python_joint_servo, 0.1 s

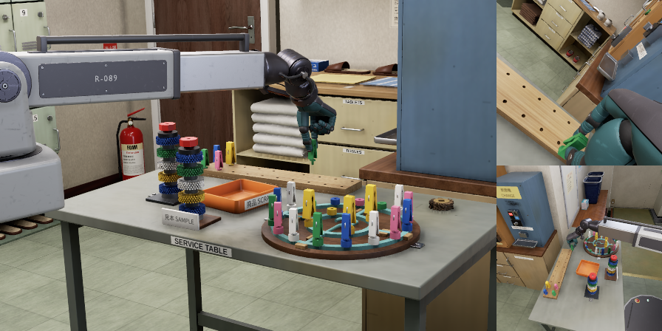R joints 5 86 191 17 -53 -28, 819 -7 125, 0 0 -100, 96 29 0, 0, tips 16 37 122, 16 63 122, 7 33 70, -8 28 64, -17 31 56. Torso joints 666. Base. Camera -477 -1365 542, 61 75 -24, 77 -63 -3
arm.servo_j([0.083, 1.510, 0.191, 0.289, -0.918, -0.487])
arm.gripper.move(0.000)
arm.move_thumb(0.016, 0.037, 0.122)
arm.move_index(0.016, 0.063, 0.122)
arm.move_middle(0.007, 0.033, 0.070)
arm.move_ring(-0.008, 0.028, 0.064)
arm.move_little(-0.017, 0.031, 0.056)
torso.move(0.666)
base.move(0.000, 0.000, 0.000)

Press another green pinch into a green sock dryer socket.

arm.servo_j([0.160, 1.509, 0.194, 0.334, -0.941, -0.577])
arm.move_thumb(0.017, 0.050, 0.116)
arm.move_index(0.018, 0.050, 0.119)
arm.move_middle(0.007, 0.032, 0.071)
arm.move_little(-0.017, 0.031, 0.057)
